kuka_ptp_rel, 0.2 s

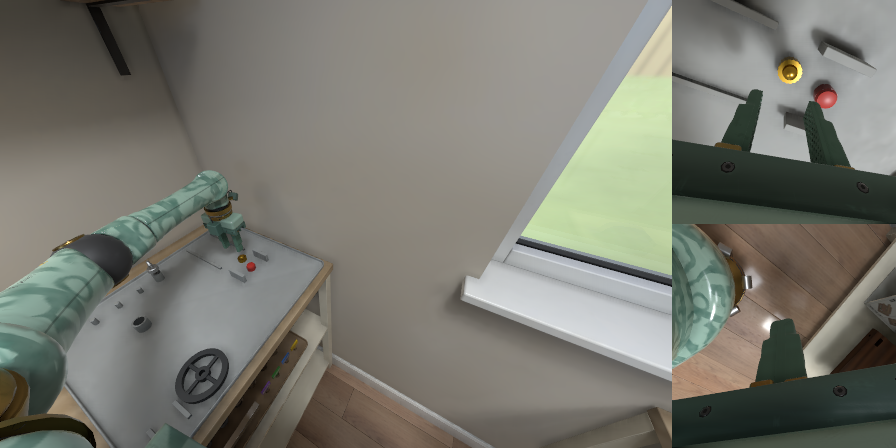R joints -6 13 -26 40 -3 -18 -3, 151 -290 466, 19 -5 -98, 66 -73 17, 0. L joints 61 53 -49 56 102 -109 -147, 519 518 922, -2 -1 -100, 2 -100 1, 40. Torso joints 370. Base. Head 20 38. Camera 136 29 1420, 74 27 -62, 34 -94 0

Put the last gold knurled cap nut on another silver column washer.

L: PTP_REL {A1 0.94, A2 -2.97, A3 -0.16, A4 -4.36, A5 -2.24, A6 1.56, A7 -2.14}
